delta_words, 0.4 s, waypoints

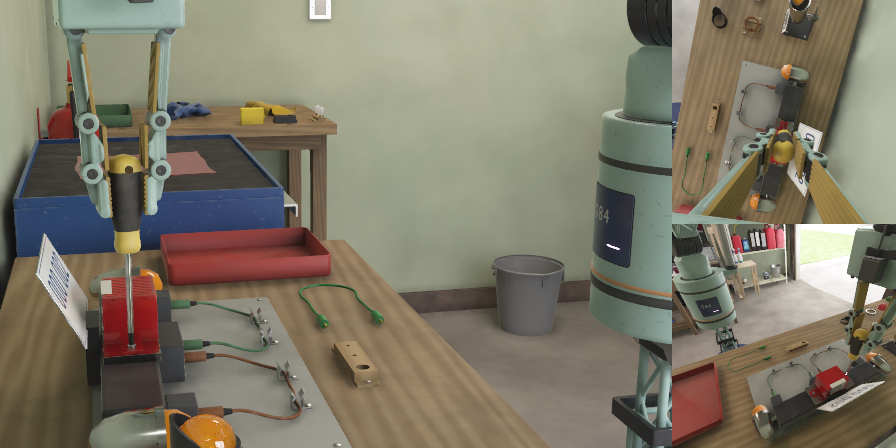R -214 201 987, 0 100 -1, -94 0 -33, 32. Camera 434, 0 23 97, 100 0 0

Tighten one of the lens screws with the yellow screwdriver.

R right 1 up 5 ccw 17 close 32
